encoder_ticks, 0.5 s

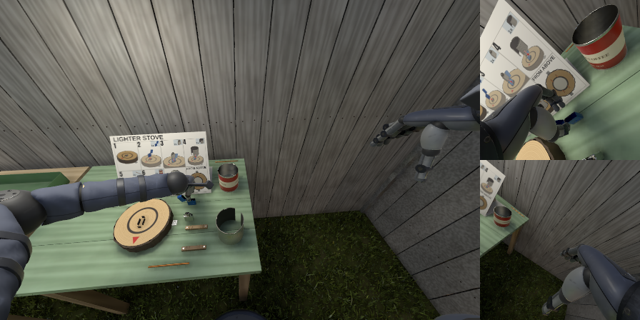R joints 36 124 -14 127 112 -60 27, 373 -379 421, 0 0 -100, 100 0 0, 96, tips 15 -12 123, 21 106 124, 4 106 125, -13 107 122, -28 104 102. L joints 79 38 -104 98 37 -65 76, 587 173 70, 0 14 -99, -100 1 0, 32, tips 15 -23 124, 24 -70 125, 6 -70 125, -10 -40 66, -21 -39 60. Torso joints 749. Base. Camera 134 -8 648, 75 -7 -65, -9 -100 0
2460,3459,1890,3495,3318,1370,2358,96,15,-12,123,21,106,124,4,106,125,-13,107,122,-28,104,102,2942,2481,868,3168,2472,1304,2911,32,15,-23,124,24,-70,125,6,-70,125,-10,-40,66,-21,-39,60,749,0,0,2048

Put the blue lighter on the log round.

2461,3458,1888,3496,3317,1371,2358,96,15,-12,123,21,106,124,4,106,125,-13,107,122,-28,104,102,2899,2463,854,3126,2427,1339,2935,32,15,-23,124,24,-70,126,6,-70,125,-10,-41,66,-21,-39,60,749,0,0,2048
